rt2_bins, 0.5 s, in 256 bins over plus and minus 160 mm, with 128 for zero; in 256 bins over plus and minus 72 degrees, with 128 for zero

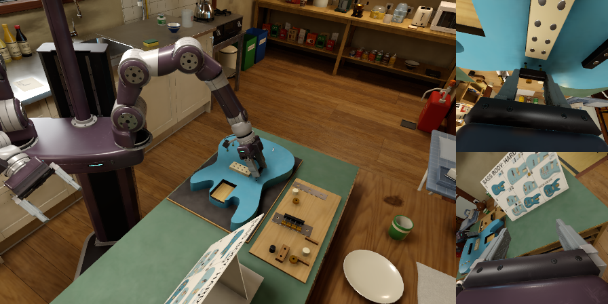R 378 44 1089, 48 72 -49, 64 -68 -37, 94. L 137 642 947, 33 39 -86, -77 64 0, 51. Base. Camera 950 356 1684, -77 15 -61, 15 99 6

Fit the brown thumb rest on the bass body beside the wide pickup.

0 128 128 128 128 128 128 0 129 129 124 128 128 128 144 128 128 128
